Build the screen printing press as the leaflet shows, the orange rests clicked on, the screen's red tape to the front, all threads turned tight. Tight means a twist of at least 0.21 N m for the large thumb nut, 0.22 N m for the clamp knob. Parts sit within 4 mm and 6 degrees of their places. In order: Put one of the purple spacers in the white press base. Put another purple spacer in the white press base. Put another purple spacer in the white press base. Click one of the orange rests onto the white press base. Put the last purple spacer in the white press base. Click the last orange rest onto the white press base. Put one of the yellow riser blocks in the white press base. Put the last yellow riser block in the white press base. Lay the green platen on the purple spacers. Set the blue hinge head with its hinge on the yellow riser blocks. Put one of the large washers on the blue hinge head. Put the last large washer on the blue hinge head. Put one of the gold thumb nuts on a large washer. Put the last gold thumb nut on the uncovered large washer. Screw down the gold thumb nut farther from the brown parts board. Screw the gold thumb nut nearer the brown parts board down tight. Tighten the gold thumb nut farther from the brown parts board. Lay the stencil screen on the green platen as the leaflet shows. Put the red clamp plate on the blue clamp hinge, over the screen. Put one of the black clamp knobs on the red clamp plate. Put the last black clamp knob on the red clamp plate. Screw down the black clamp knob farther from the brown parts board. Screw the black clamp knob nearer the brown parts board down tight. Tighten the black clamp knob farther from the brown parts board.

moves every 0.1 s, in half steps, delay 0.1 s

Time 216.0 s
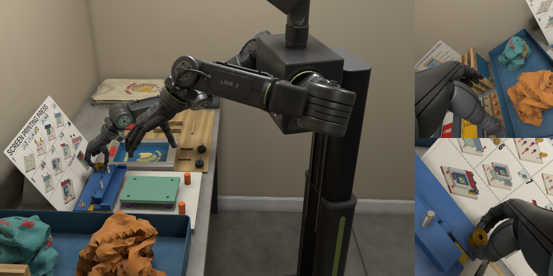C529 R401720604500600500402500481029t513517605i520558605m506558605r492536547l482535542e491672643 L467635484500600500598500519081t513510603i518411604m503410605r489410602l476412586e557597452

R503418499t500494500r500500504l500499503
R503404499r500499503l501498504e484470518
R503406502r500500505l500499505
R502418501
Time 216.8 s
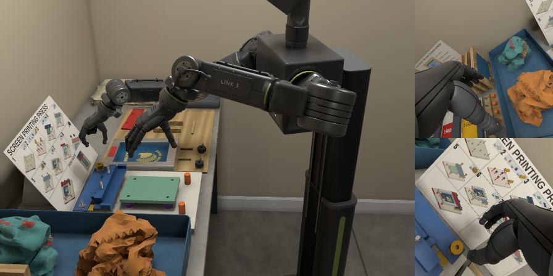C529 R401698604500600500402500481046t513510605i520568605m505569605r492534555l482533549e488666648 L467635484500600500598500519081t513510603i518411604m503410605r489410602l476412586e557597452

hold
B500501500
B503509499
B508521498
B511529497
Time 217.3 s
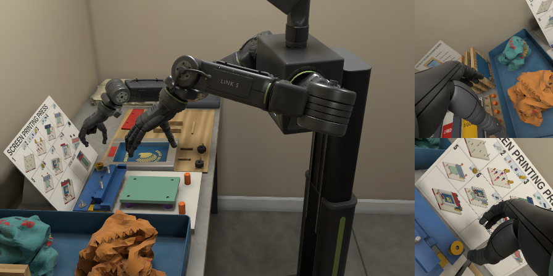C529 R401698603500600499402500481046t513510605i520568605m505569605r492534555l482533550e487666644 L467634483500600499598500519081t513510603i518411604m503410605r489410602l476412586e556597448

B511528497
B506517499
hold
hold
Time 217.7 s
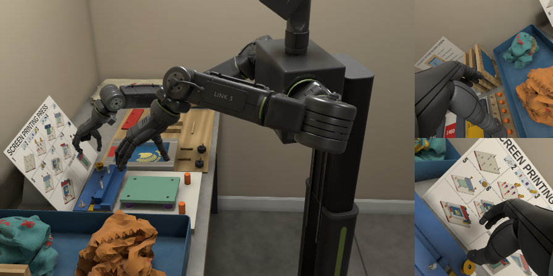C529 R398698590500600501402500482046t513510605i520568605m505569605r492534555l482533550e486666636 L464636469501600501598499519081t513510603i518411604m503410605r489410602l476412586e554597440

hold
R502500504
R499500487502500501500
hold
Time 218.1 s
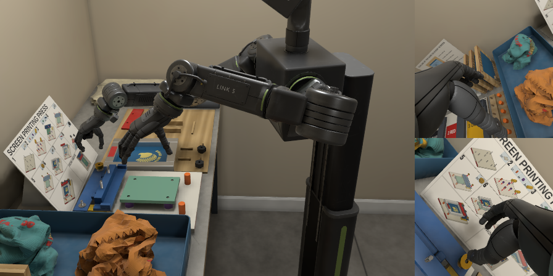C529 R399698594500600499402500482046t513510605i520568605m505569605r492534555l482533550e486666636 L465634474500600499598500519081t513510603i518411604m503410605r489410602l476412586e554597440

hold
hold
hold
hold
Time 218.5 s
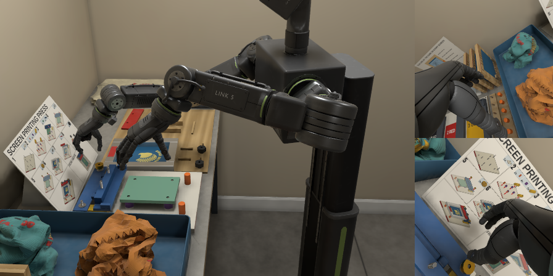C529 R399698592499600500402499482046t513510605i520568605m505569605r492534555l482533550e486666636 L465635472500600500598500519081t513510603i518411604m503410605r489410602l476412586e554597440

hold
hold
R503500499 L503502499
R503510502e499512497 L503510502e497512501
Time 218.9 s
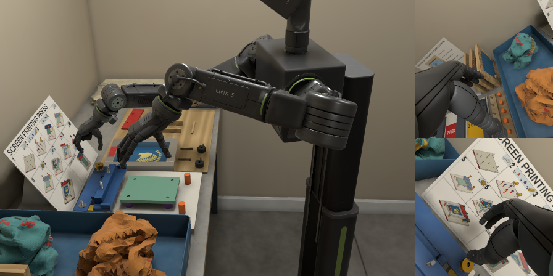C529 R399698593499600500402499482046t513510605i520568605m505569605r492534555l482533550e486666636 L465635472500600500598500519081t513510603i518411604m503410605r489410602l476412586e554597440

R503528502e499528497 L503528502e497528501
R503546502e498544496 L503546502e497544501
R502560501e499552494 L502558501e497552501
R502560501e500554496 L502558501e496554500
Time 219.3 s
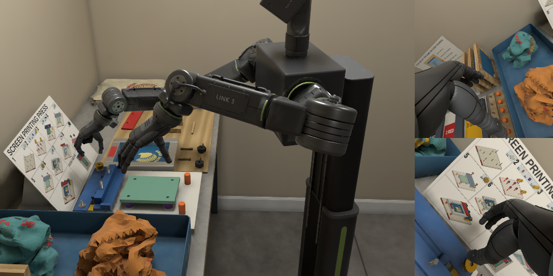C529 R399703593499600500402499482046t513510605i520568605m505569605r492534555l482533550e486672636 L465641472500600500598500519081t513510603i518411604m503410605r489410602l476412586e554604440

R502552501e498550496 L502552501e497550501
R502544501e497548498 L503544502e496548502
R503532502e496542500 L503532502e498542503
hold
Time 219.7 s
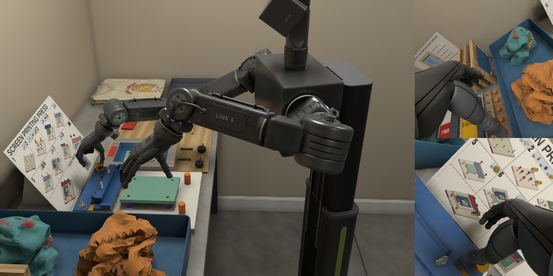C529 R399713593499600500402499482046t513510605i520568605m505569605r492534555l482533550e486681636 L465650472500600500598500519081t513510603i518411604m503410605r489410602l476412586e554613440

hold
hold
hold
R511490528500502500500t500497500i500504500m500504500
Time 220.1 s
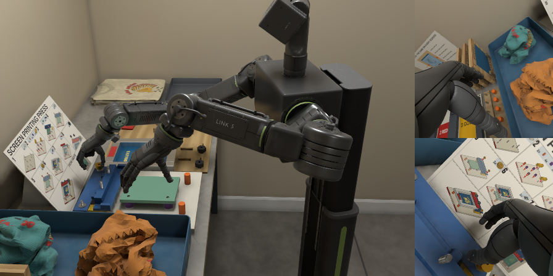C529 R399714593499600500402499482046t513510605i520568605m505569605r492534555l482533550e486682636 L465651472500600500598500519081t513510603i518411604m503410605r489410602l476412586e554614440

R520482558
R533482597500506500500t500497500
R544490625500508500500
R551496644500508500500
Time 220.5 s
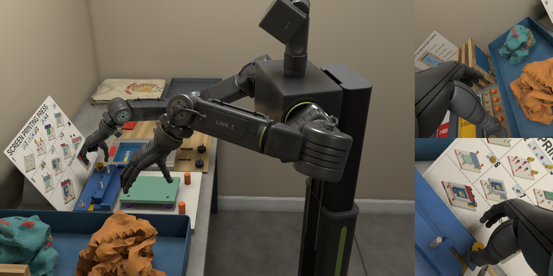C529 R403712603499600500401499484052t513507605i520572605m505572605r492534555l482533550e492683647 L465651472500600500598500519081t513510603i518411604m503410605r489410602l476412586e554614440

R552498649500508500500
R551498651500508500500
R551500651501508498500
R552498649501508498500
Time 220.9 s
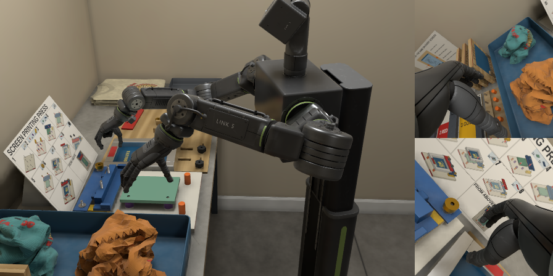C529 R411712626499600500401499489053t512507605i520572605m505572605r492534555l482533550e501681661 L465651473500600500598500519081t513510603i518411604m503410605r489410602l476412586e554614440

R552498649501508498500
R552498649500508500500
R552498649500508500500
R552498649500510500500e566424561
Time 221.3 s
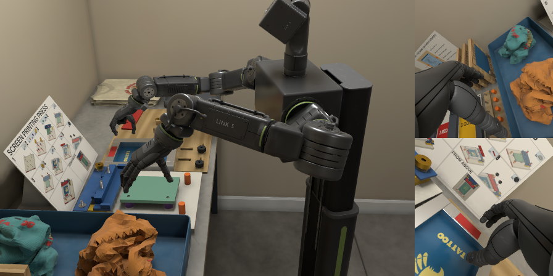C529 R419712652499600500400499493053t513506605i520572605m505572605r492534555l482533550e515673676 L465651473500600500598500519081t513510603i518411604m503410605r489410602l476412586e554614440

R552498649501510498500e557412553
R553498648501510498500e549406543
R553496648501508498500e539408532
R551494646500508500500e538454519
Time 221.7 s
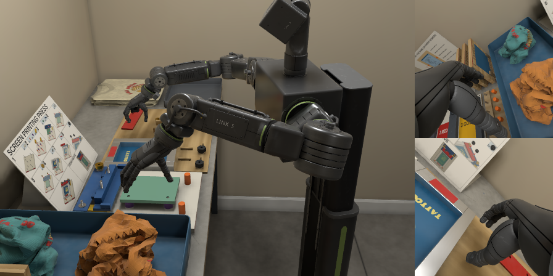C529 R429712681500600499400500499053t513506605i520572605m505572605r492534555l482533550e527655687 L465651473500600500598500519081t513510603i518411604m503410605r489410602l476412586e554614440

R551496646500508500500
R554506646500510500500
R555520641501510498500
R546548617501508498500
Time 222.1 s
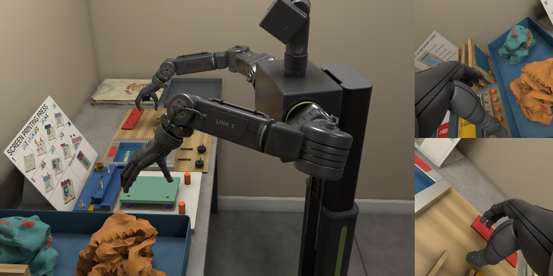C529 R436712703499600499400499503053t513506605i520572605m505572605r492534555l482533550e532655688 L465651473500600500598500519081t513510603i518411604m503410605r489410602l476412586e554614440

R535572584
R521582544
R509576515
R503550499
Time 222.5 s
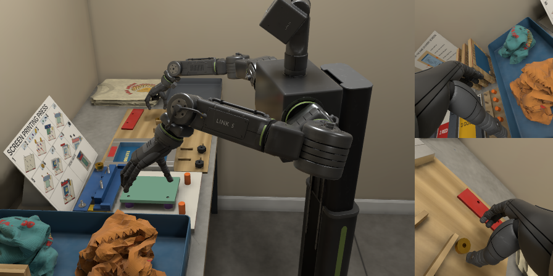C529 R443723721499600499400500507053t513506605i520572605m505572605r492534555l482533550e529665685 L465651473500600500598500519081t513510603i518411604m503410605r489410602l476412586e554614440

R502524497
hold
hold
hold
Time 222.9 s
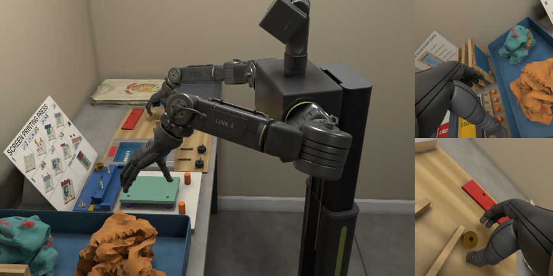C529 R443728721500600499400500507053t513506605i520572605m505572605r492534555l482533550e528667684 L465651473500600500598500519081t513510603i518411604m503410605r489410602l476412586e554614440

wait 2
R502498497
hold
R502496497
R502496497
hold
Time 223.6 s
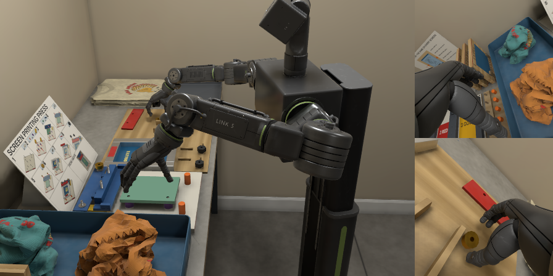C529 R443728721500600499400500507053t513506605i520572605m505572605r492534555l482533550e528667684 L465651473500600500598500519081t513510603i518411604m503410605r489410602l476412586e554614440

hold
hold
R504514498502502501500t500505500i500495500m500495500
R505530496
R505538496i500495500m500495500
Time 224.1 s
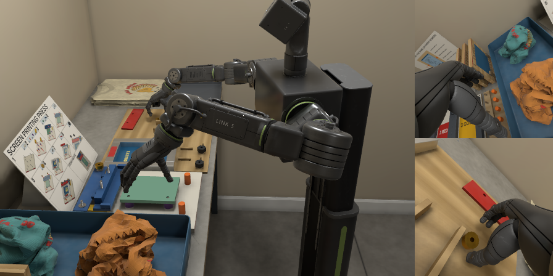C529 R443728721500600500400500507051t513507605i520571605m505571605r492534555l482533550e528668684 L465651473500600500598500519081t513510603i518411604m503410605r489410602l476412586e554614440

R502532497t500504500i500495500m500495500
R501520498t500504500i500495500m500495500
Rt500504500i500495500m500496500
Rt500504500i500495500m500496500
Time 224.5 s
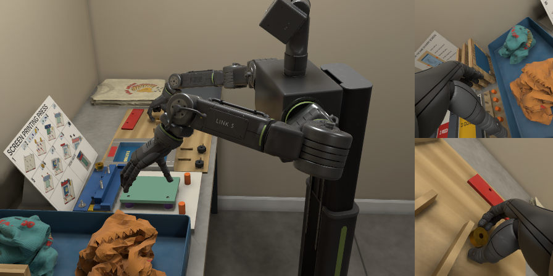C529 R443735720500600500400500508038t513513605i520564605m505564605r492534555l482533550e527671682 L465651473500600500598500519081t513510603i518411604m503410605r489410602l476412586e554614440

Rt500504500i500496500m500496500
Rt500504500i500496500m500496500
Rt500505500i500496500m500496500
Rt500505500i500496500m500496500
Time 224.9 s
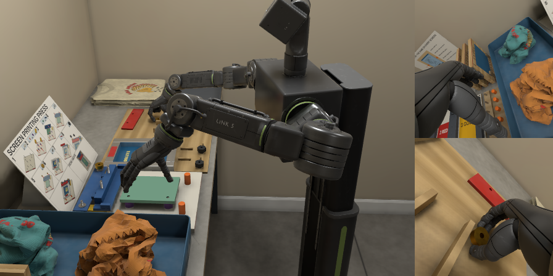C529 R443735721500600500400500508028t513518605i520558605m505559605r492534555l482533550e526672682 L465651473500600500598500519081t513510603i518411604m503410605r489410602l476412586e554614440

Rt500505500i500495500m500496500
Rt500502499i500499500m501500500
Rt500508498i499498499m500498499
Rt501514496i499495498m500496498r500500498l501501498
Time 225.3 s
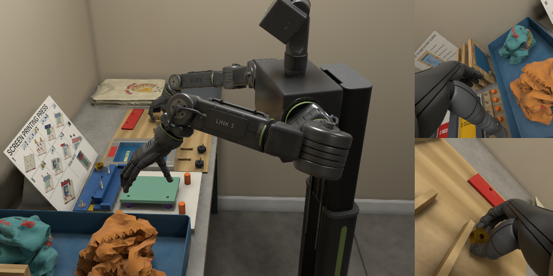C529 R443735721500600500400500508024t513520605i520556606m505557605r492534555l482533550e527672682 L465651473500600500598500519081t513510603i518411604m503410605r489410602l476412586e554614440

Rt501516496i499493498m500493498
Rr500500497
Ri499492498l500500498
R502478497m499492497r500500498
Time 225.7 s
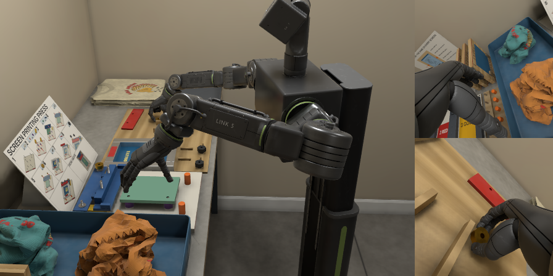C529 R443735721500600500400500508022t513522604i520556605m505557605r492534553l482534548e527672682 L465651473500600500598500519081t513510603i518411604m503410605r489410602l476412586e554614440

R499444494t502514496r500500498l500500498
R482418477500496500500
R454408445500492500500r500500498l500501498
R429426414500486500500
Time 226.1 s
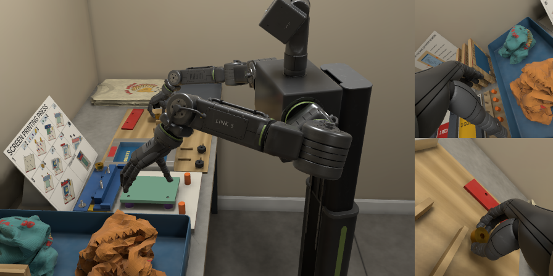C529 R441726719500600500400500507022t513522604i520556605m505556605r492534551l482534545e528665685 L465651473500600500598500519081t513510603i518411604m503410605r489410602l476412586e554614440

R409454393500484500500m500493498r500500498l500501498
R401478380500482500500
R398488373500480500500
R402492367500480500500r499501499
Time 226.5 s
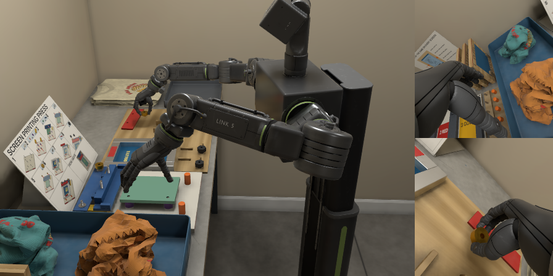C529 R428719703500600500400500499022t513522604i520556605m505556605r492534549l482535543e521667682 L465651473500600500598500519081t513510603i518411604m503410605r489410602l476412586e554614440

R409492364499480502500
R415492358499480502500
R420492357499478502500
R428494352501478503500
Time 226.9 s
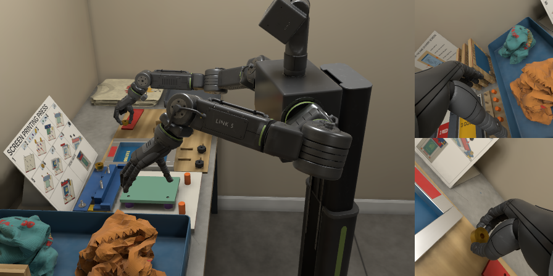C529 R409718677501600500401501485022t513522604i520556605m505556605r491535548l482535543e503673669 L465651473500600500598500519081t513510603i518411604m503410605r489410602l476412586e554614440

R436494350499478502500
R445494349500480500500
R451494346500480500500
R458494343500480500500
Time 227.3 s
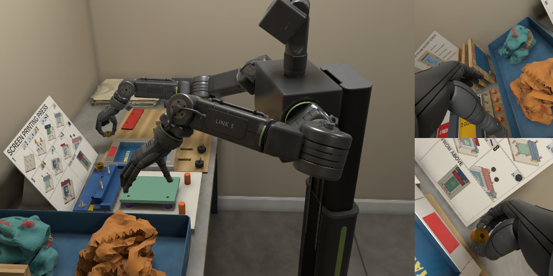C529 R399718655500600500403501474022t513522604i520556605m505556605r491535548l482535543e495675659 L465651473500600500598500519081t513510603i518411604m503410605r489410602l476412586e554614440

R466494341499478502500
R474494339499478502500e457496423
R484496338499478502500
R492496338500480500500
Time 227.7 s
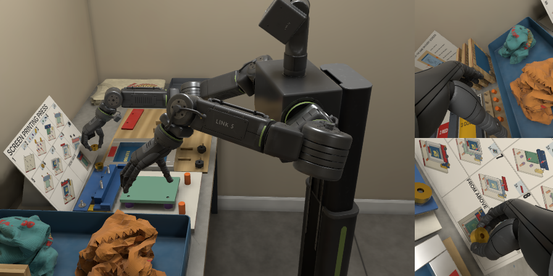C529 R391717627500600500408501462022t513522604i520556605m505556605r491535548l482535543e486675646 L465651472500600500598500519081t513510603i518411604m503410605r489410602l476412586e554614440

R499496338500480500500t500514496m500493497r500501499
R506494338500480500500
R512494339499480502500
R519494339499480502500
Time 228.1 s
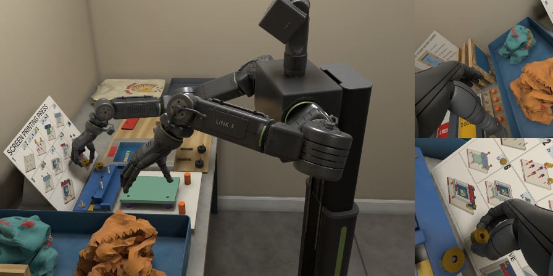C529 R390717599501600501413501451022t513522604i520556605m505556605r491535547l482535543e481675632 L465651472500600500598500519081t513510603i518411604m503410605r489410602l476412586e554614440

R528496340497480501500
R533496348500480500500
R533494359500482500500
R529496381500486500500
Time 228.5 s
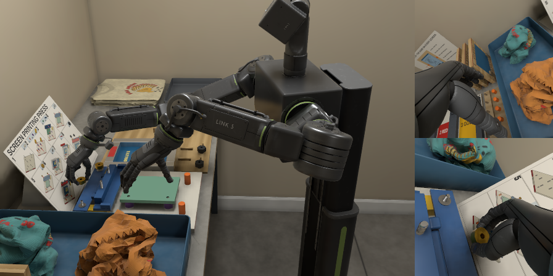C529 R394716568500600501420501440022t512522604i520555605m505556605r491535547l482535543e478675614 L465651472500600500598500519081t513510603i518411604m503410605r489410602l476412586e554614440

R525496405498488499500
R519496436
R512496467
R506498490499498502500
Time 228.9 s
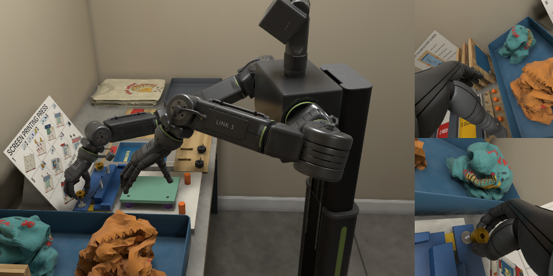C529 R397716552501600501424501435022t512522604i520555605m505556605r491535547l482535543e478673607 L465651472500600500598500519081t513510603i518411604m503410605r489410602l476412586e554614440

hold
hold
hold
hold
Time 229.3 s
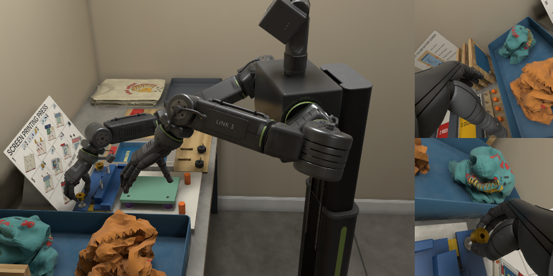C529 R398716551500600501425500434022t512522604i520555605m505556605r491535547l482535543e478673606 L465651472500600500598500519081t513510603i518411604m503410605r489410602l476412586e554614440

hold
R504498505
R505498508
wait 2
R502498504
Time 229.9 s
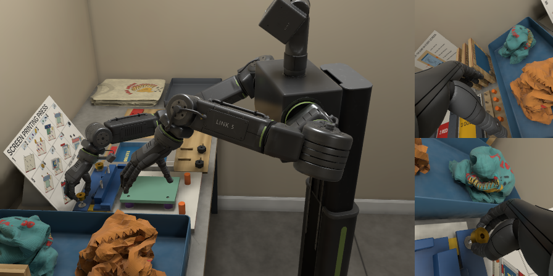C529 R398716551500600501425500434022t512522604i520555605m505556605r491535547l482535543e478674606 L465651472500600500598500519081t513510603i518411604m503410605r489410602l476412586e554614440

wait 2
R502498504
R501500506498502499500
R501504506
R501506506
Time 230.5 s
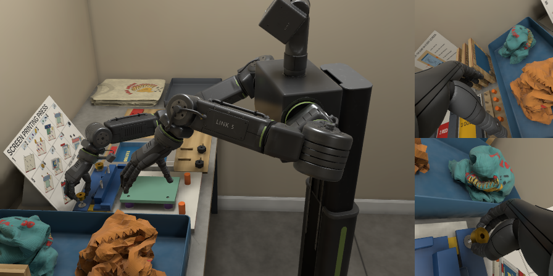C529 R398717552500600500424500435022t512522604i520555605m505556605r491535547l482535543e478674606 L465651472500600500598500519081t513510603i518411604m503410605r489410602l476412586e554614440

R502510504
R503514502t502514496r500501500
R503518502
R503518502
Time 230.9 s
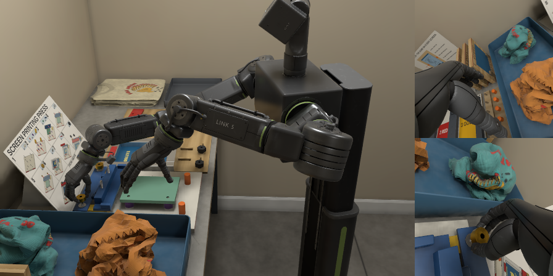C529 R398719552501600500424500435022t513522604i520556605m505556605r492536547l482535543e479674606 L465651472500600500598500519081t513510603i518411604m503410605r489410602l476412586e554614440

R503512502
hold
hold
hold
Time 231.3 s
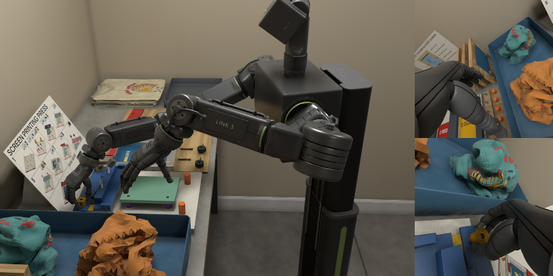C529 R398721551500600500424500435022t513522604i520556605m505556605r492536547l482535543e479675605 L465651472500600500598500519081t513510603i518411604m503410605r489410602l476412586e554614440

R502498504t501507499i499496499m500496499
R502496504t500499500i500499500m500499500
Ri500501500m500501500
R502494504t500499500i500502500m500502500
Rt500499500i500502500m500502500
R503490502t500498500i500503500m500503500
R503472502t500492500i500508500m500508500r500498502l500500501
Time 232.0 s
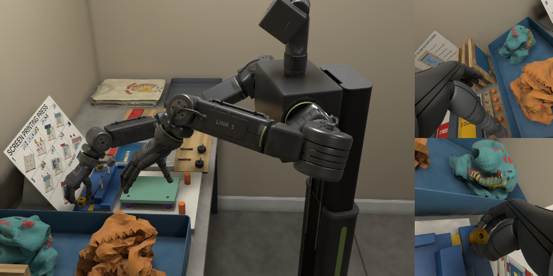C529 R398720552501600500424500435027t513519605i520558605m505559605r492536547l482535543e479674605 L465651472500600500598500519081t513510603i518411604m503410605r489410602l476412586e554614440

R503450502t500491500i500509500m500509500r500498503l500498505
R503428502i500507500r500499505l500499503e488476516
R503414502r500499504
R505416503r500500502l500500501
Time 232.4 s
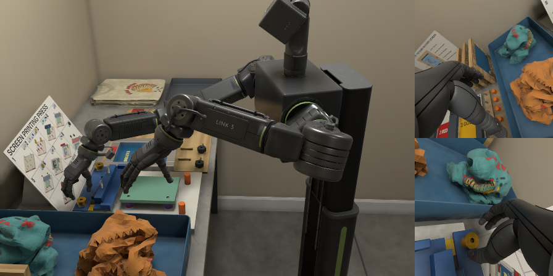C529 R398710552500600500424500435045t513510605i520568605m505568605r492534552l482534546e477672608 L465651472500600500598500519081t513510603i518411604m503410605r489410602l476412586e554614440

R503426502r500500502
R503452502l500500501
Rr500500502l500500501
R502492504r500500502l500500501
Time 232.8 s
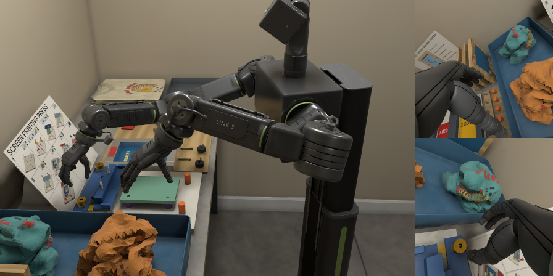C529 R398700552500600500424500435046t513510605i520568605m505568605r492534554l481533548e476668609 L465651472500600500598500519081t513510603i518411604m503410605r489410602l476412586e554614440

Rl501500501
Rl501499502
Rl500500501
Rl500500501 B501503500
B503513500
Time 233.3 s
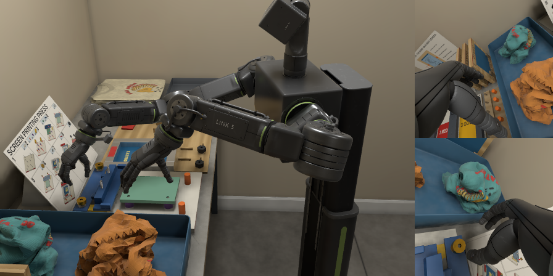C529 R398700552501600500424500435046t513510605i520568605m505568605r492534555l482533549e476668609 L465651472500600500598500519081t513510603i518411604m503410605r489410602l476412586e554614440

B507527500
B510539500
B512547501
R504498490502500501500 B512550501
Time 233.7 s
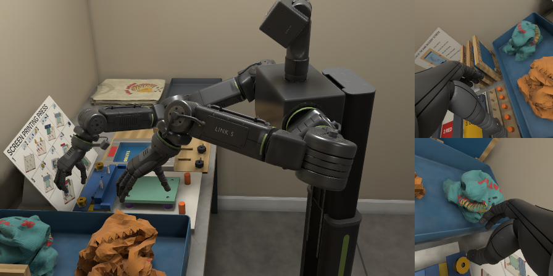C529 R397700539501600499424500435046t513510605i520568605m505568605r492534555l482533550e475668598 L464651460500600500598500519081t513510603i518411604m503410605r489410602l476412586e554614429

R504498500 B512547501
B510541500
B508530500
R502498511 B504517500
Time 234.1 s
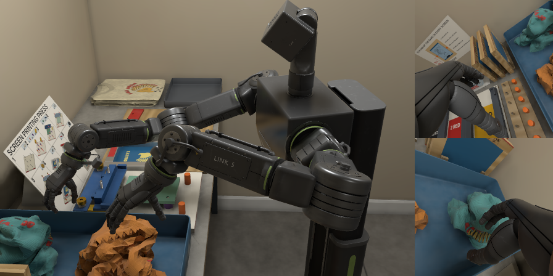C529 R396700516500600500424500435046t513510605i520568605m505568605r492534555l482533550e473668574 L463652436500600500598500519081t513510603i518411604m503410605r489410602l476412586e552614405

hold
hold
hold
hold
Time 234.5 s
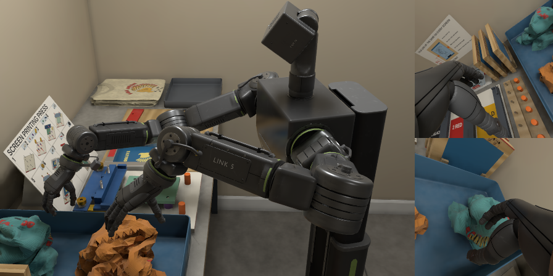C529 R396700516500600500424500435046t513510605i520568605m505568605r492534555l482533550e473668573 L463651437500600500598500519081t513510603i518411604m503410605r489410602l476412586e552613404

hold
hold
hold
hold
